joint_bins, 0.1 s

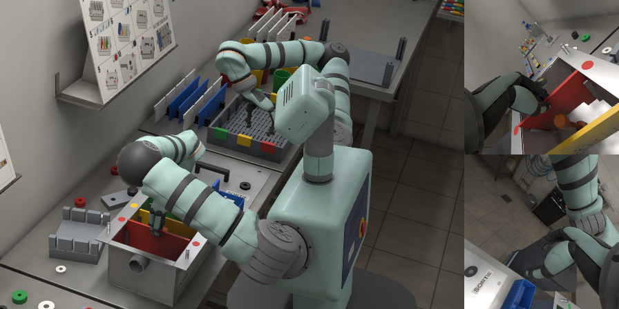R joints 110 100 -86 122 -100 150 -6, 280 -331 251, 0 0 -100, -100 8 0, 48, tips 13 9 105, 20 70 106, 6 70 106. L joints 118 28 -97 105 -119 135 -45, 379 61 139, -1 7 -100, 3 -100 -7, 1, tips 12 -31 104, 20 -45 105, 5 -45 105. Torso joints 229. Base. Camera -190 1382 1256, 25 -81 -53, -93 -36 11

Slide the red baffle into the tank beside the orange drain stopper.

128 128 128 128 128 128 128 154 128 128 128 128 128 128 128 128 128 126 127 128 128 127 127 129 0 128 130 128 128 126 128 128 125 129 128 128 128 128
